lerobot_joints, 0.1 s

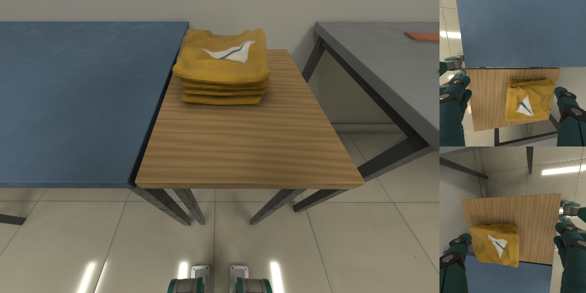R joints 92 70 -61 120 94 -93 -107, 418 -185 273, 21 1 -98, -98 2 -21, 126, tips 0 -75 145, 12 74 146, -12 74 146. L joints 103 70 -75 119 -83 85 71, 424 175 271, 21 0 -98, 98 -1 21, 126, tips 0 76 145, 12 -74 147, -12 -74 147. Torso joints 484. Base. Head 0 55. Camera 180 0 229, 57 0 -82, 0 -100 0
{"right_j1.pos": 92.0, "right_j2.pos": 69.7, "right_j3.pos": -60.8, "right_j4.pos": 120.3, "right_j5.pos": 94.1, "right_j6.pos": -92.7, "right_j7.pos": -107.3, "right_grip.pos": 100, "right_thumb_x.pos": 0.0, "right_thumb_y.pos": -74.9, "right_thumb_z.pos": 145.4, "right_index_x.pos": 11.5, "right_index_y.pos": 73.9, "right_index_z.pos": 146.3, "right_middle_x.pos": -11.5, "right_middle_y.pos": 73.9, "right_middle_z.pos": 146.5, "left_j1.pos": 103.3, "left_j2.pos": 70.2, "left_j3.pos": -75.5, "left_j4.pos": 119.0, "left_j5.pos": -83.1, "left_j6.pos": 85.0, "left_j7.pos": 71.2, "left_grip.pos": 100, "left_thumb_x.pos": 0.0, "left_thumb_y.pos": 75.7, "left_thumb_z.pos": 145.3, "left_index_x.pos": 11.5, "left_index_y.pos": -73.9, "left_index_z.pos": 146.7, "left_middle_x.pos": -11.5, "left_middle_y.pos": -73.7, "left_middle_z.pos": 146.5, "t1.pos": 484.2, "forward.pos": 0.0, "left.pos": 0.0, "turn_left.pos": 0.0, "pan.pos": 0.0, "tilt.pos": 55.0}

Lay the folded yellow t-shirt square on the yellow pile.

{"done": true}
